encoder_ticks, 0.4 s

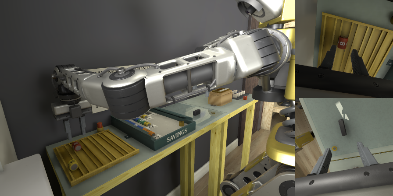R joints 110 41 -109 126 -81 76 -3, 336 -126 914, 0 0 -100, 100 -10 0, 61. L joints 64 60 -55 68 74 -92 -3, 505 474 873, 8 -1 -100, -11 -99 0, 36. Torso joints 361. Base. Camera -47 671 1125, 68 -69 -25, -72 -69 -5
3295,2510,802,3480,1123,2915,2016,61,2780,2732,1420,2820,2892,1003,2010,36,361,0,0,2048

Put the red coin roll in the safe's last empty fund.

3295,2510,802,3480,1123,2915,2016,61,2778,2732,1419,2811,2889,1011,2002,36,361,0,0,2048
